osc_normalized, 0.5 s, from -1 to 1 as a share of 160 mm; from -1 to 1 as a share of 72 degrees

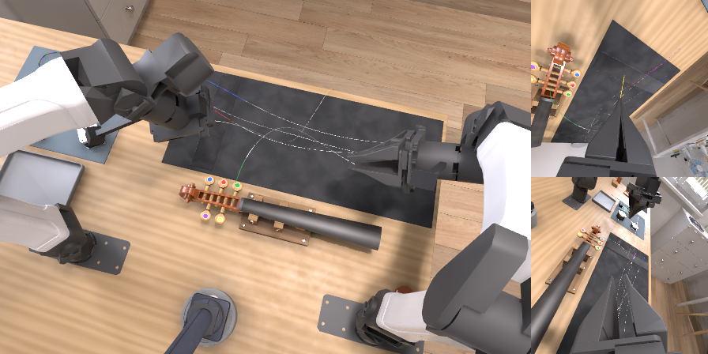R 290 -181 205, 5 91 -42, 72 26 65, 16. L 299 135 152, 32 -15 -94, 90 37 24, 0. Camera 45 -99 758, 32 9 -94, 25 -97 0

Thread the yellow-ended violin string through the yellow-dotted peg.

[0.000, 0.000, 0.000, 0.000, 0.000, 0.000, 0.59, -0.371, -0.394, -0.061, -0.332, -0.100, 0.247, 1.00]
